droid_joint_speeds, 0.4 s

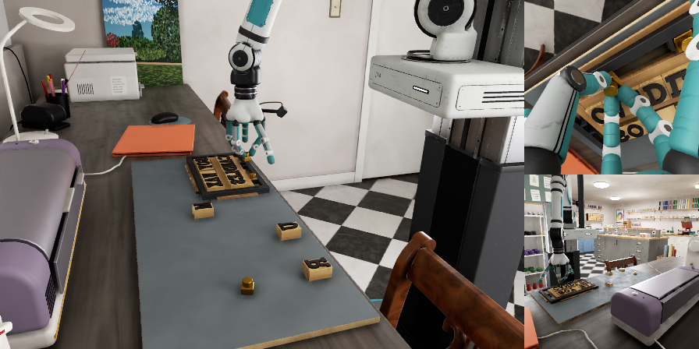R joints 29 41 118 1 22 -40, 451 -211 68, 0 1 -100, 98 18 0, 13, tips 0 -14 147, 99 -32 139, 8 12 146, -9 12 147, -100 -32 139. Torso joints 762. Base. Camera 622 858 436, -18 -91 -37, -98 19 1

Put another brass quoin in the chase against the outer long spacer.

[0.05, 0.04, -0.07, -0.01, 0.03, 0.10, 1.00, 0.000, 0.000, 0.000, 0.000, 0.000, 0.000, -0.002, 0.003, 0.001, 0.003, -0.002, -0.001, 0.000, 0.000, 0.000, 0.000, 0.000, 0.000, 0.000]
